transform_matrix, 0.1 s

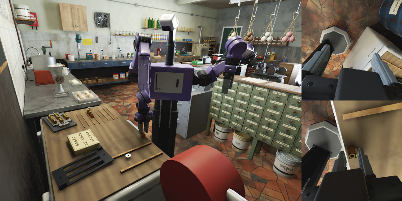R 410 -139 58, 0 0 -100, 65 -76 0, 28. L 400 290 338, 1 0 -100, 87 -50 1, 94. Base. Camera 1220 -46 562, -93 -6 -36, -8 100 3
right matrix: 0.761 0.649 -0.003 0.410 0.649 -0.761 0.001 -0.139 -0.001 -0.003 -1.000 0.058; gripper: 0.028
left matrix: 0.499 0.867 0.006 0.400 0.867 -0.499 -0.003 0.290 0.000 0.007 -1.000 0.338; gripper: 0.094
base: 0.000 0.000 0.000

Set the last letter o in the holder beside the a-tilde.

right matrix: 0.760 0.649 -0.001 0.410 0.649 -0.760 0.003 -0.139 0.001 -0.003 -1.000 0.044
left matrix: 0.499 0.867 0.006 0.400 0.867 -0.499 -0.003 0.290 0.000 0.006 -1.000 0.338
